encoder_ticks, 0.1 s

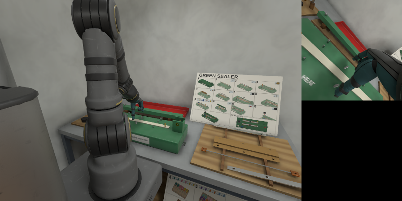R joints -39 0 -12 136 -66 19 86, 416 133 104, 3 -2 -100, 100 -1 3, 59, tips 13 -9 104, 14 89 104, 5 36 66. Torso joints 558. Base. Camera -193 -249 437, 84 42 -34, 44 -90 -3
1607,2052,1913,3598,1298,2266,3027,59,13,-9,104,14,89,104,5,36,66,558,0,0,2048

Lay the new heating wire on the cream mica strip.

1607,2052,1913,3598,1298,2266,3027,60,13,-10,103,14,89,104,5,36,63,558,0,0,2048
